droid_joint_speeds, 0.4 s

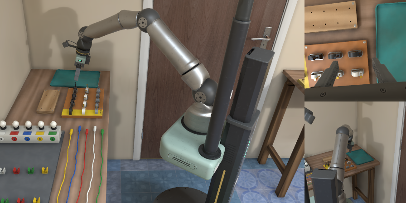R joints 2 48 4 71 8 51 -41, 719 39 116, 18 17 -97, 60 -80 -3, 70. Torso joints 457. Base. Camera -283 1067 866, 40 -75 -53, -85 -52 8

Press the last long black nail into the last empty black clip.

[-0.20, -0.38, -0.16, 0.23, -0.22, 0.43, 0.24, 0.00, 0.000, 0.000, 0.000, 0.000]
